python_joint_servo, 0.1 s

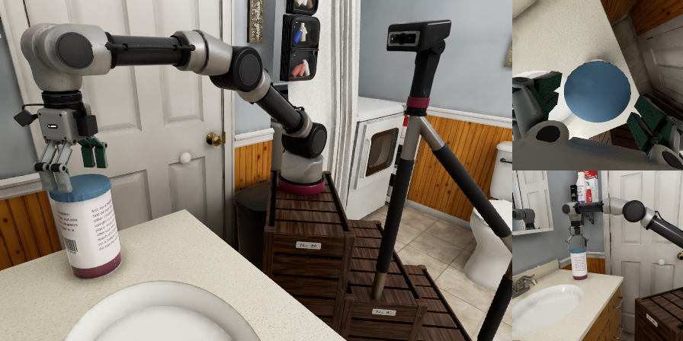R joints -52 49 41 0 89 52, 759 452 220, 1 1 -100, 0 -100 -1, 112. Camera 356 990 477, 7 -92 -38, -100 -8 3
arm.servo_j([-0.914, 0.853, 0.720, -0.002, 1.559, 0.911])
arm.gripper.move(0.112)

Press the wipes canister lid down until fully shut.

arm.servo_j([-0.914, 0.860, 0.689, -0.002, 1.584, 0.911])
